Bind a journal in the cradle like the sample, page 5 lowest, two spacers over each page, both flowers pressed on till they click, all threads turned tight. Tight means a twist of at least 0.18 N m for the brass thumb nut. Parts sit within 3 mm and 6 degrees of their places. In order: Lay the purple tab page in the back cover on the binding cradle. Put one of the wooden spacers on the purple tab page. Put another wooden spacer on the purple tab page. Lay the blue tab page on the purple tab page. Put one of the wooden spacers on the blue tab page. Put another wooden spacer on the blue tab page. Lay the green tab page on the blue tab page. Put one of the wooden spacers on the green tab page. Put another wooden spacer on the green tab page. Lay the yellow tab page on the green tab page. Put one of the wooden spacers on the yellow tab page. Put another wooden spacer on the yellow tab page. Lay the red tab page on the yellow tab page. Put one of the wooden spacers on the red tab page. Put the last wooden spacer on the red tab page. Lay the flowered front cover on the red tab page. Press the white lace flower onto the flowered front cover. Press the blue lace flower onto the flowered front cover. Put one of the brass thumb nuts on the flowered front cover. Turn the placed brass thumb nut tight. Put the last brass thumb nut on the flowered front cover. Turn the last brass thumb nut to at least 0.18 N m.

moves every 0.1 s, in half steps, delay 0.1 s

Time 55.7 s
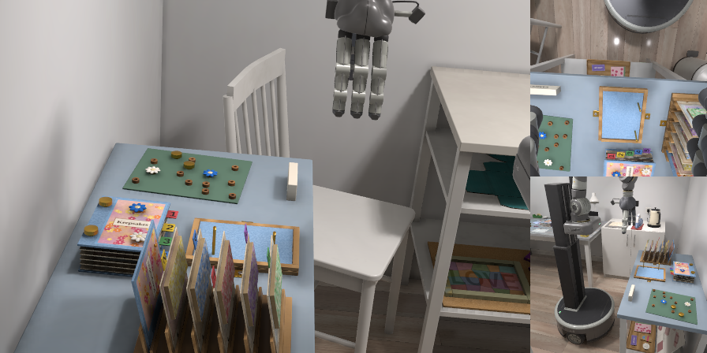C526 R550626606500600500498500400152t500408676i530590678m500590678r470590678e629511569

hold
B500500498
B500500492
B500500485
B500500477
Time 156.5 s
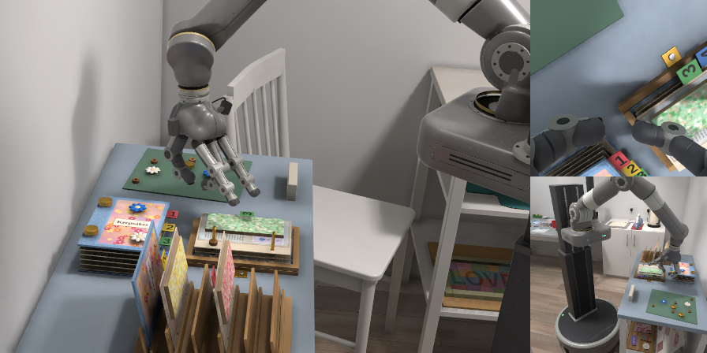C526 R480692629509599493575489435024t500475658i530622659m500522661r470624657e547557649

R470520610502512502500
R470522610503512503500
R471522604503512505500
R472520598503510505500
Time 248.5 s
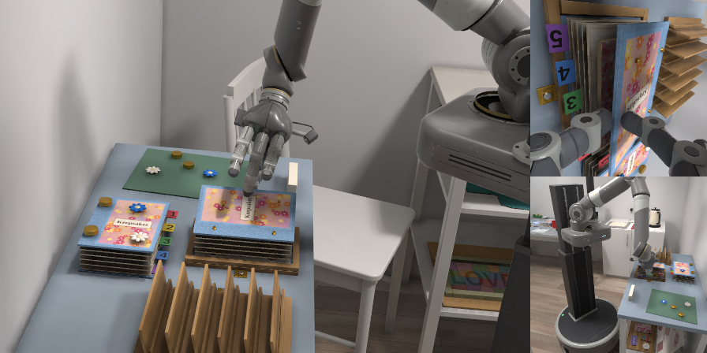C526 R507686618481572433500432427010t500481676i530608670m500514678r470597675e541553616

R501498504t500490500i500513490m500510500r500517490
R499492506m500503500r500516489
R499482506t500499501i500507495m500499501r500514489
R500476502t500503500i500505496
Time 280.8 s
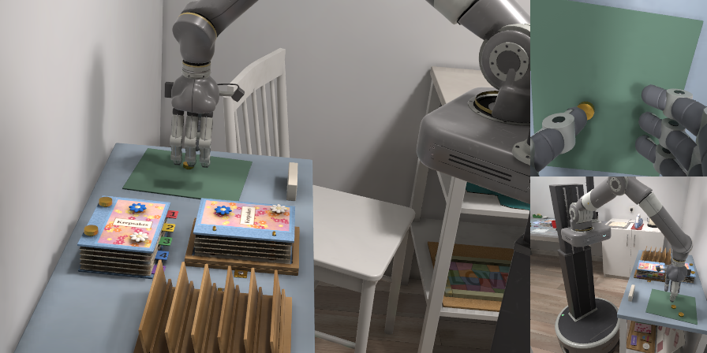C526 R474695675501600499496499400049t500458676i530530678m500530678r470530678e548564659

R485512550t500504500i500499500m500499500
R492508527t500503499i500497499m500497499r500498499
R498502508t500504500i500499500m500499500r500500499
Rt500506500r500501500
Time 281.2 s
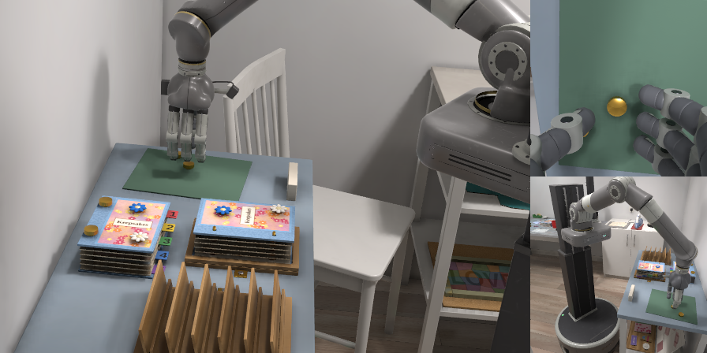C526 R472697682500600499496500400041t500464676i530528678m500528678r470528678e548568661

Rt500505500r500501500
R500502500t500502499m500499500r500499500
R500516500t500501500m500501500r500501500
R500530500t500501500m500501500r500500501
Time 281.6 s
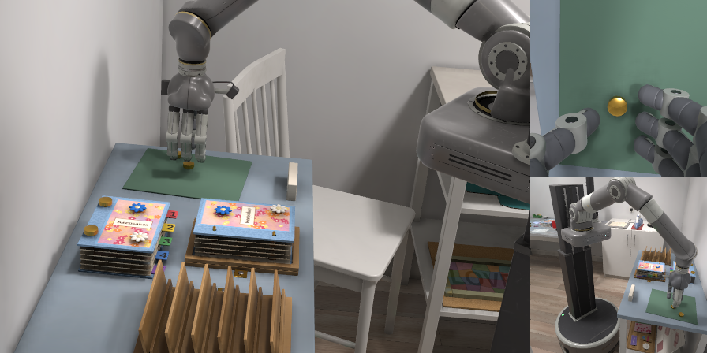C526 R472698682500600500496500400037t500468676i530528678m500528678r470528678e547569661

R498536502m500501500
R498532502
R500520500
Rr500500499
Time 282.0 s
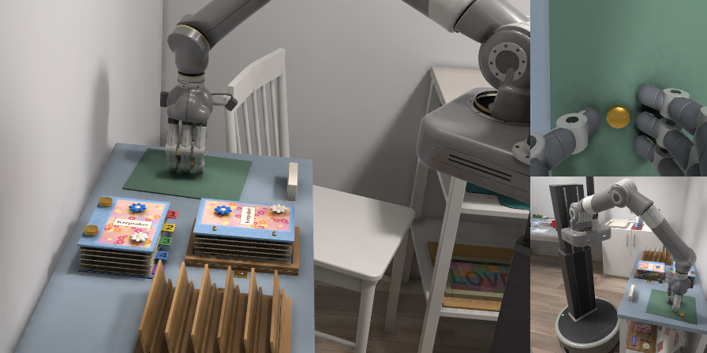C526 R471704682500600500496500400037t500469676i530528678m500529678r470528678e546573662

hold
Rt500504500i500496500m500496500r500495500
Rt500511500i500489500m500489500r500489500
Rt500503500i500499500m500499500r500499500
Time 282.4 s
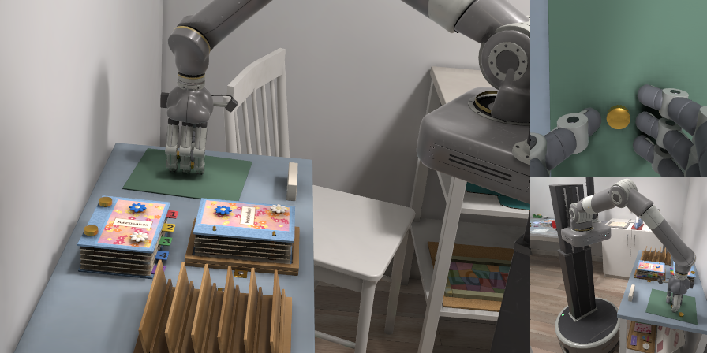C526 R471704682500600500496500400034t500470676i530526678m500527678r470527678e546573662

Rt500506498i500497499m500497499r500498499
Rt500508498i500497499m500497499r500497499
Rm500495499
Rt500506499
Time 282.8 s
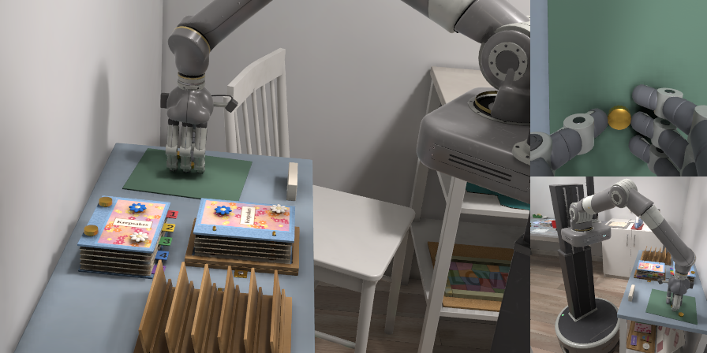C526 R471705682500600500496500400021t500478675i530520677m500523678r470521677e546573662

Rt500503499
Rt500503499i500499500m500495499r500499500
R500498500i500499500r500499500
R500486500
R500470498t500504499i500499500
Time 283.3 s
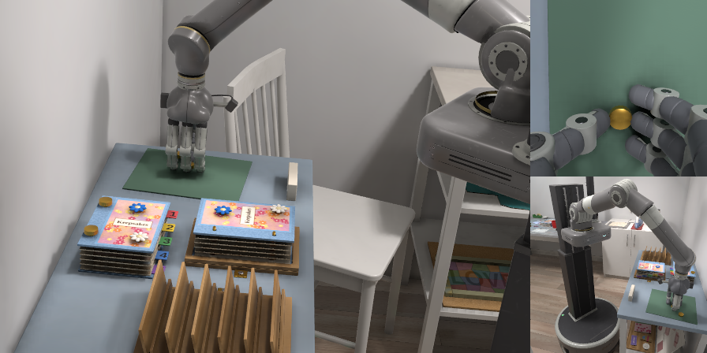C526 R471704682500600500496500400021t500479675i530519677m500523678r470519677e546573662

R503452486500492500500m500494499r500499500
R507442469500480500500
R514450437500462500500
R520466408500444500500i500499500
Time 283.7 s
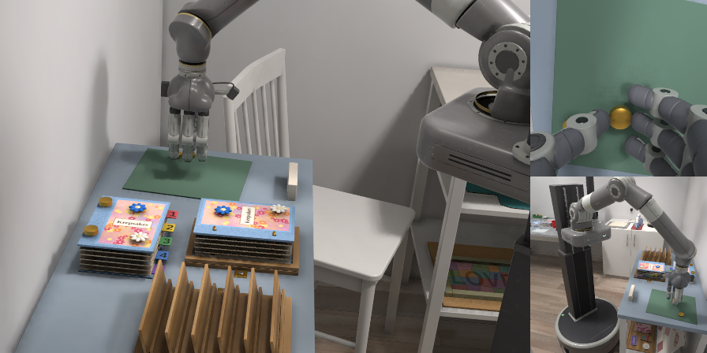C526 R472694677500600500508500400020t500479675i530518677m500523678r470518677e549562659

R524478391500434498500t500504499
R525480385500430498500m500493498
R525478385500428500500r500499500
R525478385498428500500
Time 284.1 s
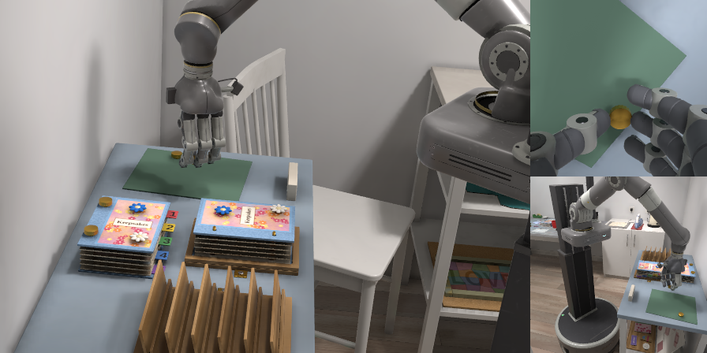C526 R478688652500600501556501417020t500479675i530517677m500523678r470518677e552552652

R525480385498430498500
R525480385500430498500
R525478385500428500500
R525478385498428500500
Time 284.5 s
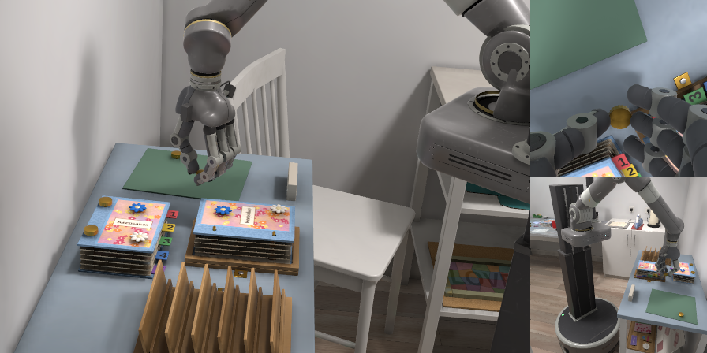C526 R484684627500600501592500460020t500479675i530517677m500523678r470517677e553546645

R525478387498430500500
R525480387498432498500
R522482398500438498500
R518484416500448500500
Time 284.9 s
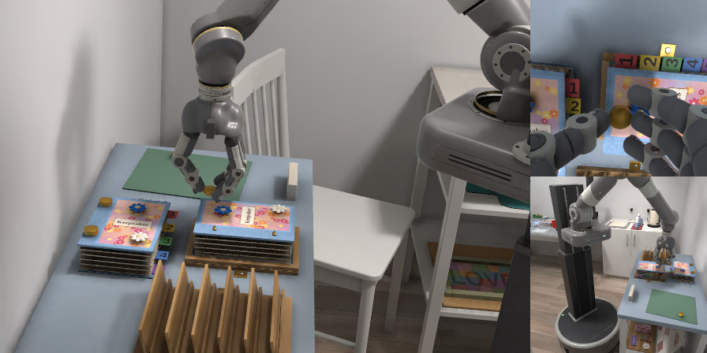C526 R489679604500600500600500507020t500479675i530517677m500523678r470517677e553544639

R515490440498462500500
R511494461498476500500e492512510
R504496480e493516521
R499498496498498500500
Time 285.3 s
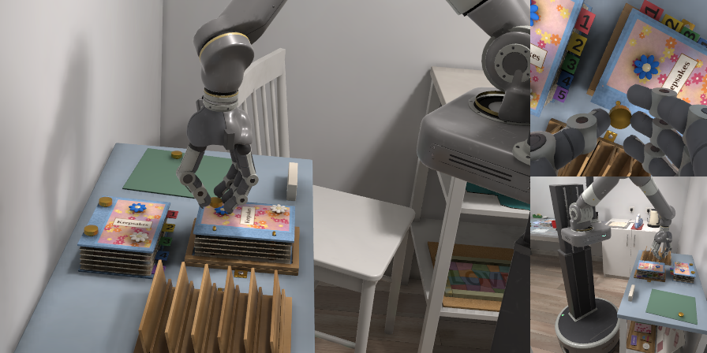C526 R492677589500600500592500538020t500479675i530517677m500523678r470517677e551545637

R500500500
R500500500500500500500
R500502502
R500516502
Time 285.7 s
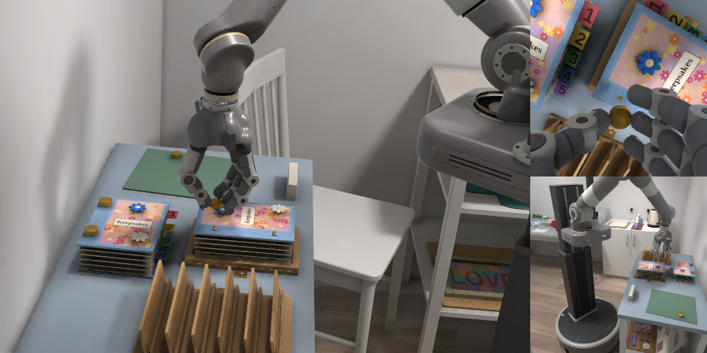C526 R492677589500600500592500539020t500479675i530517677m500523678r470517677e551546638

R500532500
R500538498
R500536500
R500528500
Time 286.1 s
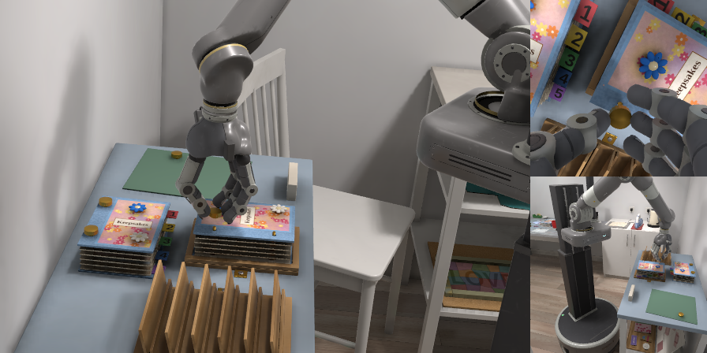C526 R492683589500600500592500539020t500479675i530517677m500523678r470517677e548549638

R502518500
R502510500
hold
hold
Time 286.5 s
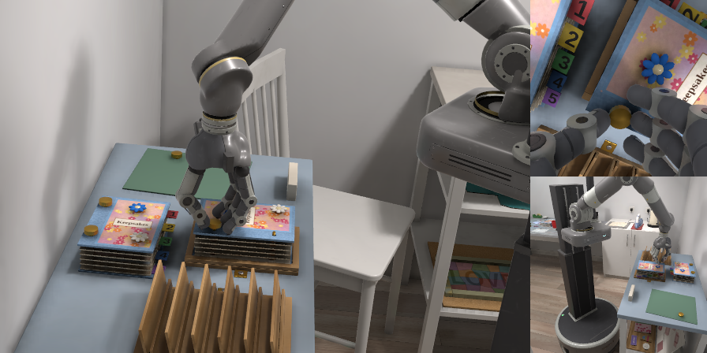C526 R492687589500600500592500539020t500479675i530517677m500522678r470517677e546551637

R500500500500524500500
R500500500500552500500
R500500502500576500500e503482468
R502500500500594500500e506472444
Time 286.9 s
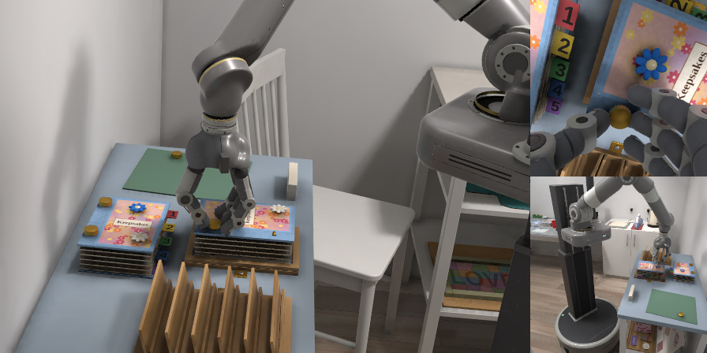C526 R492687589500600500599500512020t500479675i530517677m500522678r470517677e547549633

R502500500500604500500e510470435
R502500500500608500500
R502500500500608500500
R502500500500608498500
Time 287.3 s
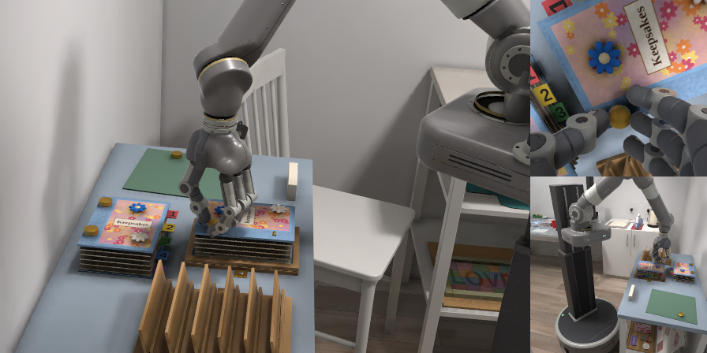C526 R492687589500600500578500437020t500479675i530517677m500522678r470517677e549544622

R502500500500610498500
R502500500500610500500
R502500500500612500500
R502500498500614500500
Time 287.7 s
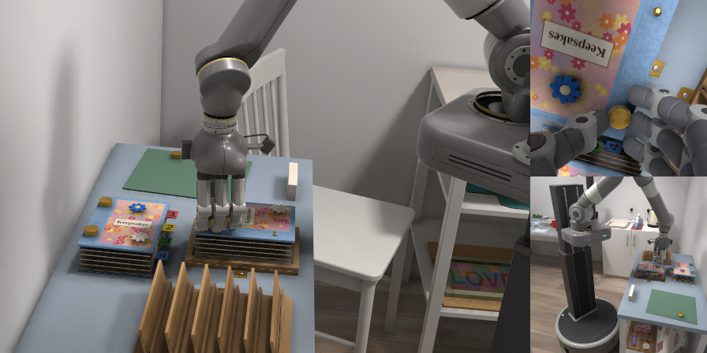C526 R492687589500600500503500400020t500479675i530517677m500522678r470517677e550542614

R500500498500614500500
R500500498500614500500
R500500498500612500500e507496448
R500500498500612500500
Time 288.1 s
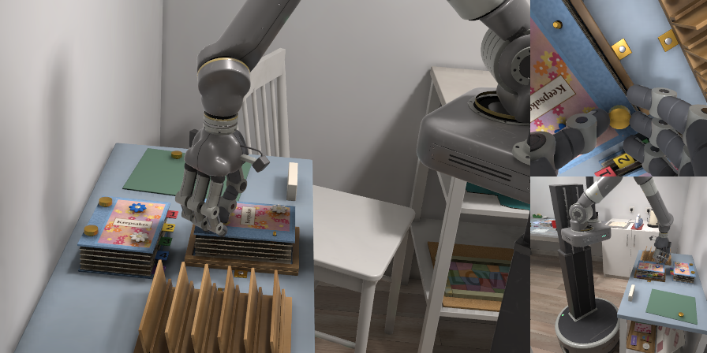C526 R492687589500600500425500434020t500479675i530517677m500522678r470517677e552540604

R500500498500614500500
R498500498500612500500
R498500498500612500500
R498500498500614500500
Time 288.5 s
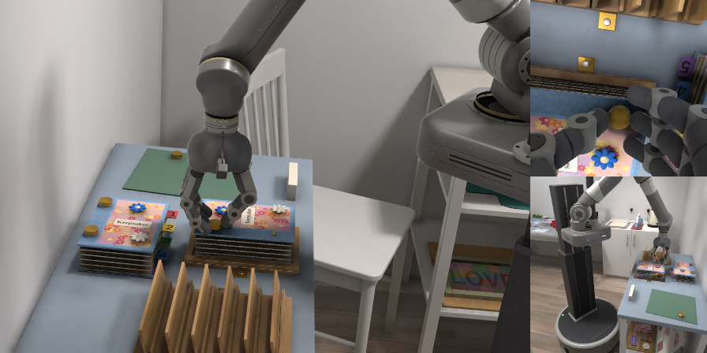C526 R492687589500600500401500516020t500479675i530517677m500522678r470517677e553540594

R498500498500612500500i500499500
R498500498500612500500
R498500498502612500500
R498500500502614500500t500505499
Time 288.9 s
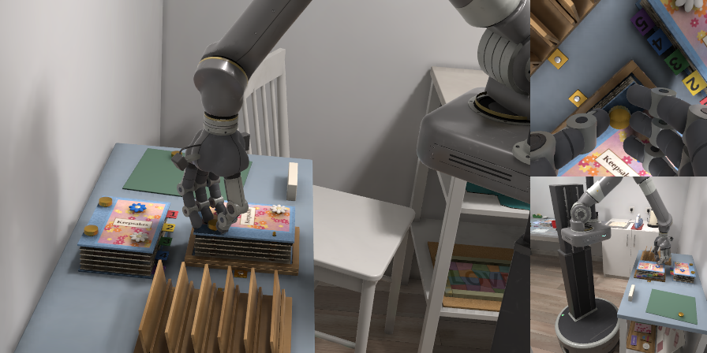C526 R492687589500600499441500580020t500479675i530516677m500522678r470517677e555542586

R498502500500614500500
R498502500500612500500
R500502502500612500500m500492498r500499500
R500500502500612500500
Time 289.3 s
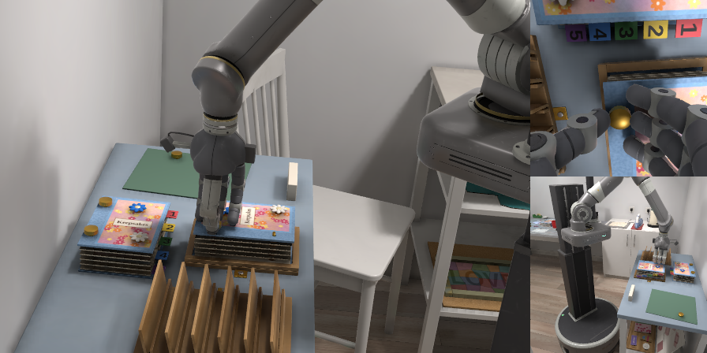C526 R492687588500600500535500594020t500479675i530516677m500522678r470517677e557546572

R500502502502614500500
R500502502502614500500
R500502500500612500500e513538441
R500502502500612500500
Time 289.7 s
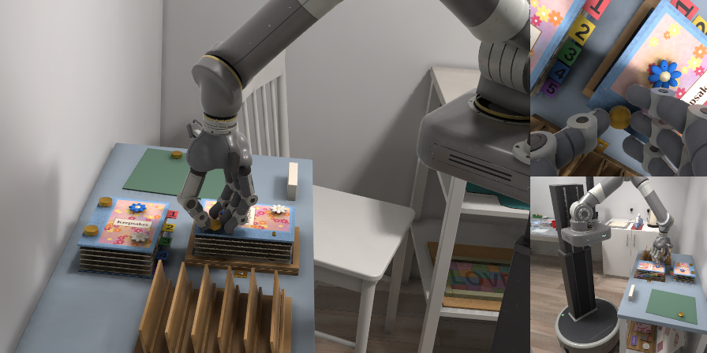C526 R492687589500600500595500533020t500479676i530516677m500522679r470516677e560553560

R502502502500598498500
R502502502500574498500
R502502500500544500500
R502502500500516500500
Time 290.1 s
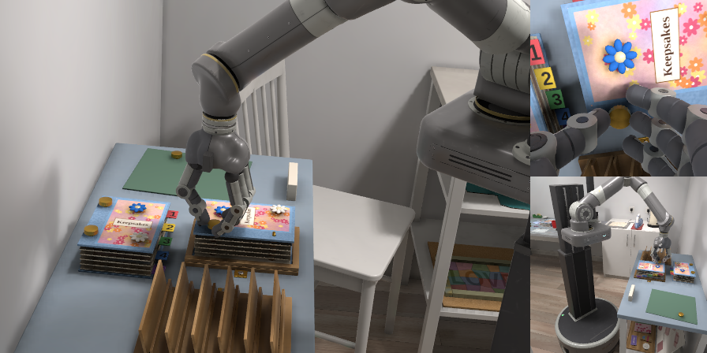C526 R492687589500600500594500467020t500479676i530516677m500522679r470516677e562559553

hold
R502502500500500500500
hold
Rt500505498i500499500
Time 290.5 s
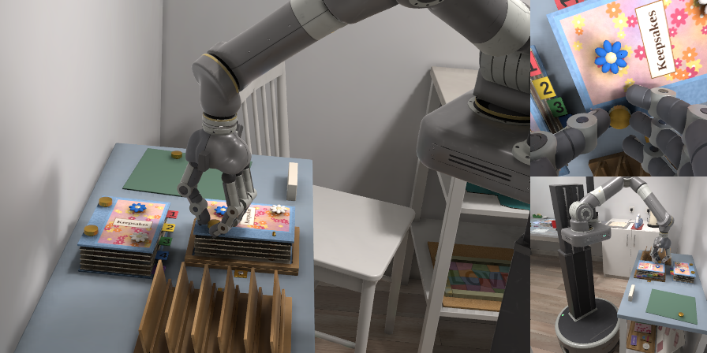C526 R492687589500600500593500463020t500479676i530516677m500522679r470516677e562559552

Rt500503499m500497499
Rt500499500i500501500m500501500
Rt500498500i500502500m500502500r500502500
Rt500497500i500504500m500503500r500504500
Rt500497500i500504500m500503500
R500500502m500501500
hold
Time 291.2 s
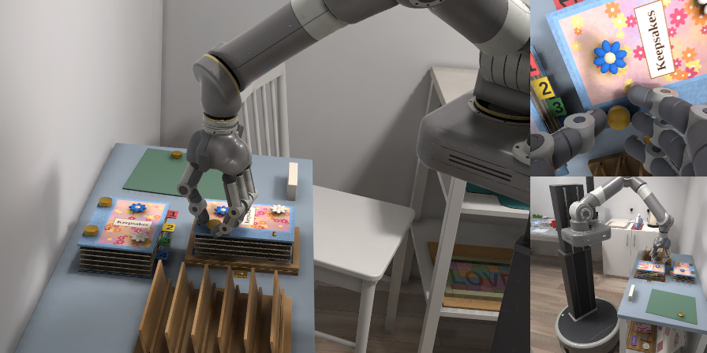C526 R492688589500600500593500464026t500475676i530519677m500525679r470519677e562559552

Ri500502500r500502500
R500496500500484500500i500503501r500503501
R500494498500460500500
R502492500500432500500i500502501m500499499r500502501
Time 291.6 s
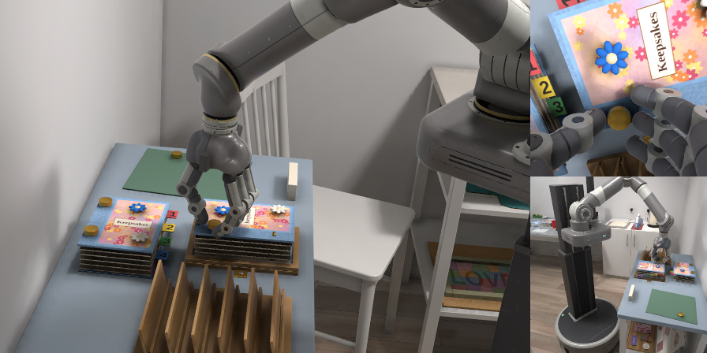C526 R492687589500600500596500473027t500475676i530522677m500525679r470521677e562557554

R502490500500406500500
R500490500500392500500r500501500
R500494500500386500500i500501500
R500496500500386500500
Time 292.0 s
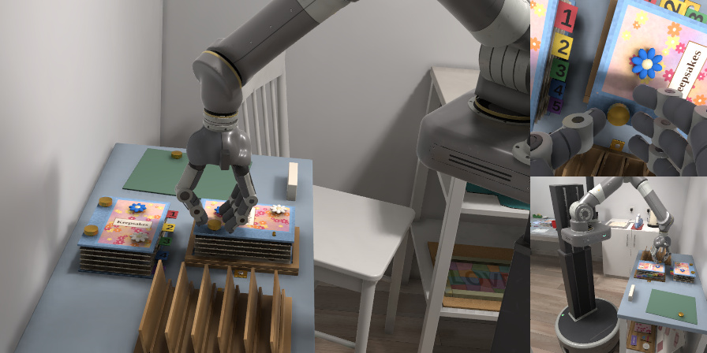C526 R492686589500600500590500544026t500475676i530523678m500524678r470523678e560549565

R500498500500388500500
R500498500500388500500
R500498500500386500500
R500500500500386500500
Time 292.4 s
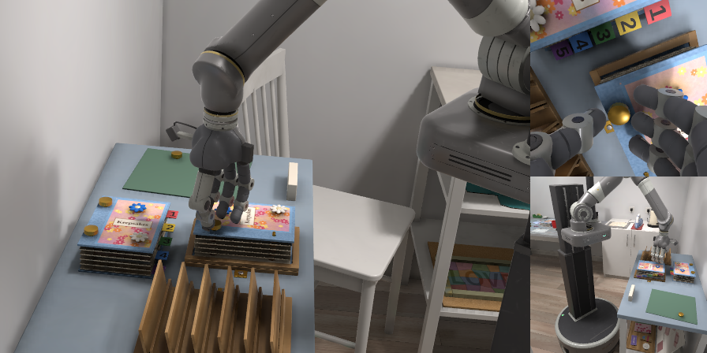C526 R492685589500600500522500597026t500475676i530523678m500524678r470523678e558543576

R502500500500388498500
R502500500498388498500
R500500500498388500500
R500498502500388500500
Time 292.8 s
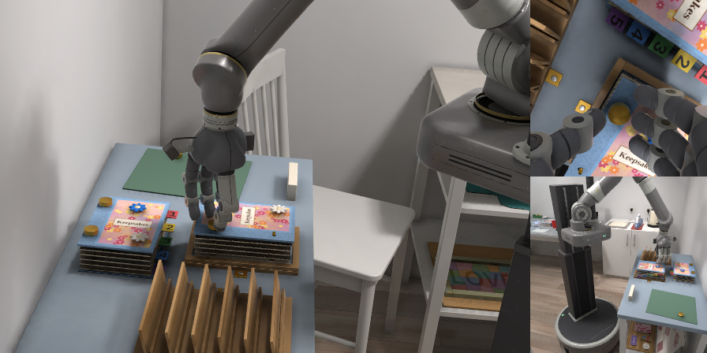C526 R492685589500600500439500579026t500475676i530523678m500524678r470523678e556540587

R500498500500386500500
R500500500498388500500
R500500502498388500500
R502500500500388500500
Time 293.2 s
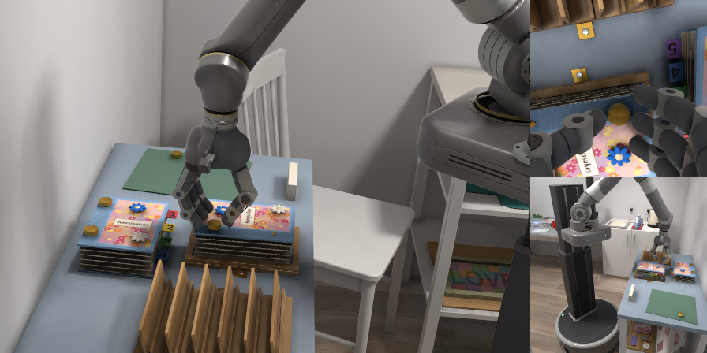C526 R492685589500600500400500503026t500475676i530523678m500524678r470523678e554539598

R502500500500388500500
R500500500500388500500e492502535
R500500502500388500500
R500500500500386500500
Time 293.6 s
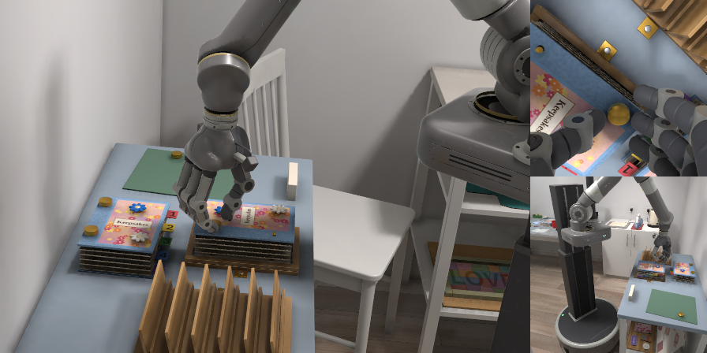C526 R492685589500600500434500425026t500475676i530523678m500524678r470523678e552539607

R500500500500386500500
R500500500500388500500
R502500500500388498500
R500500500500388500500
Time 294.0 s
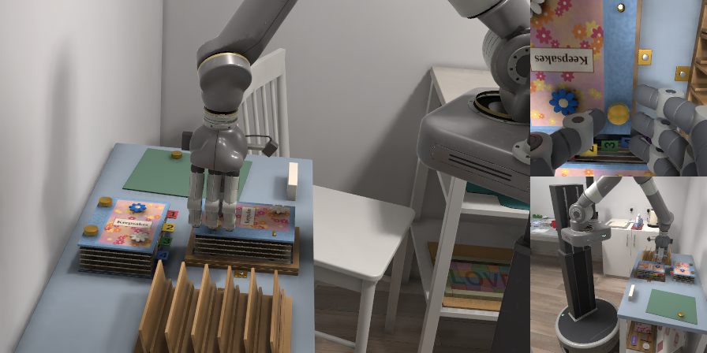C526 R492685589500600500516500401026t500475676i530523678m500524678r470523678e550541616

R500500500500390500500
R502502500500392500500
R500504500500394500500
R500506500500394500500
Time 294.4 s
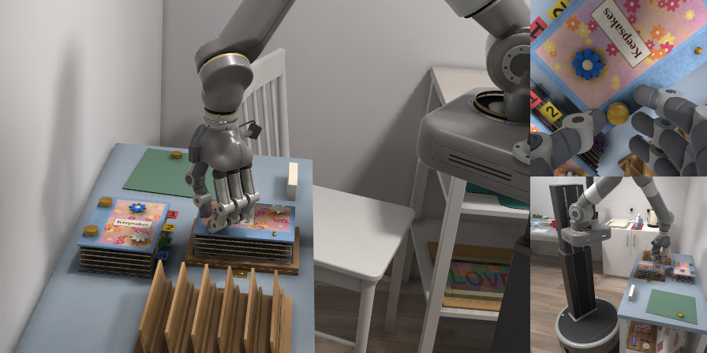C526 R492685589500600500585500447026t500475676i530523678m500524678r470523678e549544625

R500508500500392500500e488526546
R500508500500400500500e486536563
R500508502498420500500e489532551
R500506500498448500500t500505500i500495500m500496500r500495500e495518523
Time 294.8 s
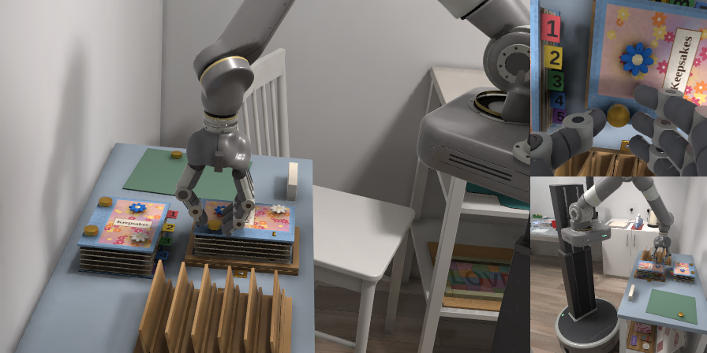C526 R492687589500600500597500522026t500475676i530523678m500524678r470523678e546550636

R500504498500476500500
Rm500496500
Rt500501500i500501500m500499500r500501500
R502500500t500503498i500500499m500498499r500500499
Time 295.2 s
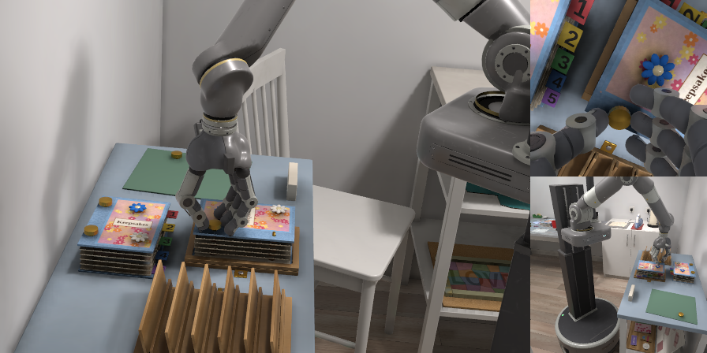C526 R492688589500600500592500539022t500477676i530519678m500522678r470519678e546551637

Rt500506497i500499499m500497498
R500500500500510500500r500499499
R500500500500532500500t500507498i500498500m500496499r500498500
R502500500500556500500m500495499
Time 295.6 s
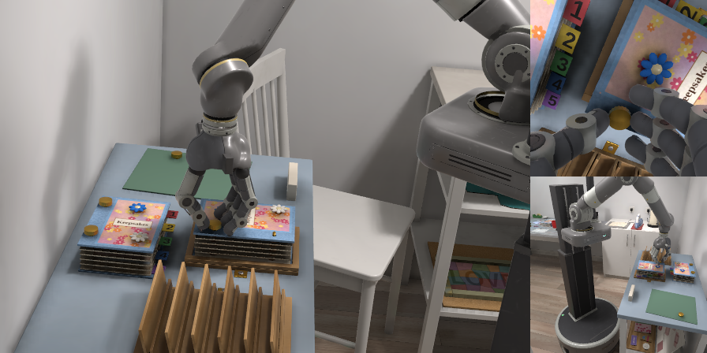C526 R492688589500600500595500532021t500478675i530519677m500522677r470519677e546551636

R502500500500582500500t500505499e504480464
R502500500500598500500
R502498500500604500500e506480456
R502500500500608500500i500499500r500499500
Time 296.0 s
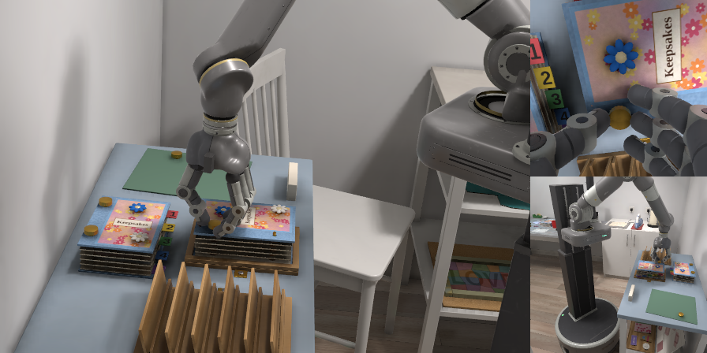C526 R492688589500600500591500458020t500479675i530518677m500522678r470517677e547546628

R500500500500608500500t500506498
R500500500500608500500m500494499
R500500498500610500500
R500500498500612500500
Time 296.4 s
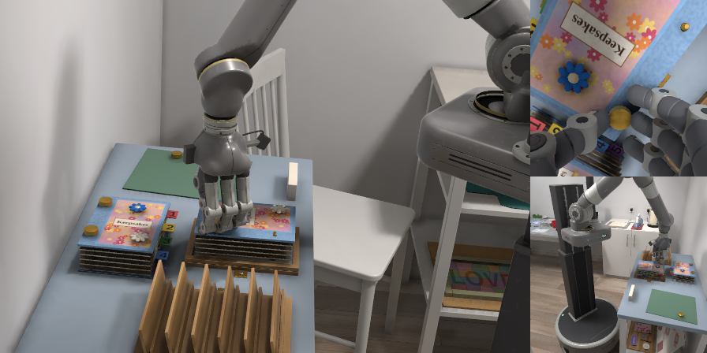C526 R492688589500600500529500404020t500479675i530517677m500522678r470517677e549543619

R500500498500612500500
R500500498500614500500
R498500498500614500500
R498500498500612500500
